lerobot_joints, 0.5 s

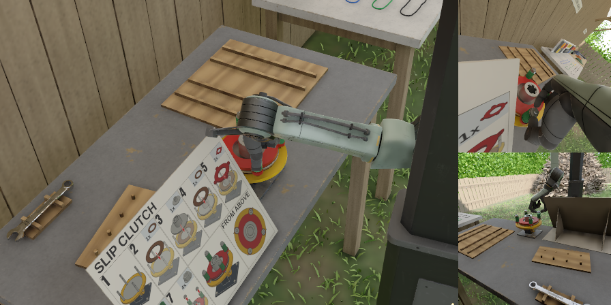R joints -103 6 97 -38 -101 81, 99 460 142, 0 0 -100, 97 23 0, 13, tips 21 33 129, 24 76 132, 8 53 77, -13 52 68. Torso joints 833. Base. Camera -866 82 1149, 66 31 -69, 37 -93 -6
{"j1.pos": -103.2, "j2.pos": 6.3, "j3.pos": 97.3, "j4.pos": -37.9, "j5.pos": -100.6, "j6.pos": 81.5, "grip.pos": 11, "thumb_x.pos": 21.2, "thumb_y.pos": 32.7, "thumb_z.pos": 129.2, "index_x.pos": 24.1, "index_y.pos": 76.3, "index_z.pos": 131.6, "middle_x.pos": 8.3, "middle_y.pos": 53.4, "middle_z.pos": 76.7, "ring_x.pos": -13.4, "ring_y.pos": 51.7, "ring_z.pos": 68.5, "t1.pos": 832.6, "forward.pos": 0.0, "left.pos": 0.0, "turn_left.pos": 0.0}

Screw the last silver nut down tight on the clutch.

{"j1.pos": -101.3, "j2.pos": 1.5, "j3.pos": 103.2, "j4.pos": -34.6, "j5.pos": -90.3, "j6.pos": 65.7, "grip.pos": 10, "thumb_x.pos": 22.2, "thumb_y.pos": 34.7, "thumb_z.pos": 129.2, "index_x.pos": 23.6, "index_y.pos": 79.2, "index_z.pos": 130.9, "middle_x.pos": 8.3, "middle_y.pos": 52.2, "middle_z.pos": 88.2, "ring_x.pos": -13.4, "ring_y.pos": 48.4, "ring_z.pos": 79.6, "t1.pos": 832.6, "forward.pos": 0.1, "left.pos": 0.0, "turn_left.pos": 0.0}
